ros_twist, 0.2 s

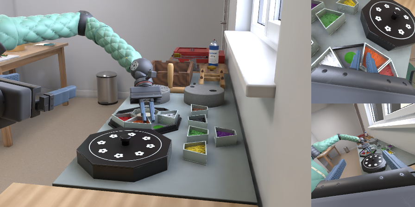R 613 -245 292, 14 99 -7, 98 -15 -12, 110. L 706 276 44, 26 -67 -69, -93 -36 1, 18. Camera 914 -762 437, -17 94 -30, 98 17 0

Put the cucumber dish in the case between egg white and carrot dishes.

right_twist: {linear: {x: 0.000, y: 0.000, z: 0.000}, angular: {x: 0.00, y: 0.00, z: 0.00}}
right_gripper: {position: 0.110}
left_twist: {linear: {x: 0.011, y: -0.003, z: 0.061}, angular: {x: 0.00, y: 0.00, z: 0.00}}
left_gripper: {position: 0.018}
